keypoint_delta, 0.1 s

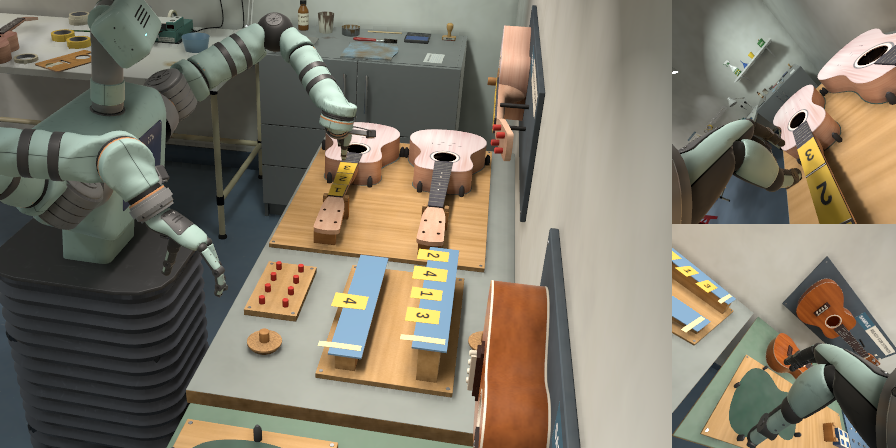R -204 647 984, 0 100 0, 90 0 -45, 81, tips 13 -10 103, 18 89 104, 3 90 105. L 32 795 1785, 2 98 21, -1 21 -98, 20, tips 13 -26 105, 14 -81 106, 5 -36 61. Base. Camera 934, 1 49 87, 100 -2 0

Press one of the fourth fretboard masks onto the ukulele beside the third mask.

R500500500 L506501474506499486499507478t500505500i499511500m500500501 B500500500
